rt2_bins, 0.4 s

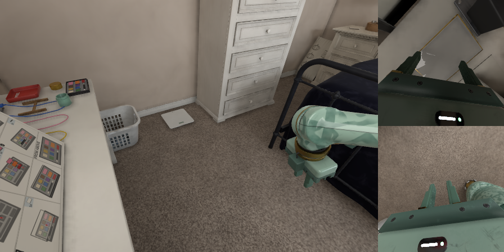R 428 -411 55, -2 -27 -96, -100 1 2, 28. L 620 576 50, 22 26 -94, 75 -66 -1, 95. Base. Camera 211 -21 488, 76 -19 -62, -25 -97 0

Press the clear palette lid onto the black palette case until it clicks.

0 128 128 128 128 128 128 191 128 128 128 128 128 128 36 128 128 128
